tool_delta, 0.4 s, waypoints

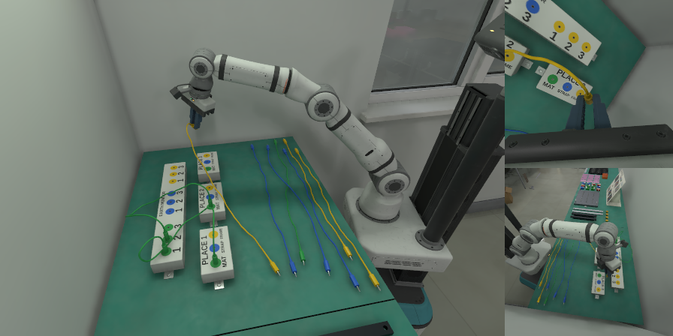R -206 416 844, -27 95 18, -72 -32 61, 12. Base. Camera 1424, -1 59 81, 100 1 0

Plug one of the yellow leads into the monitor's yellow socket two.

R572500525501525534488
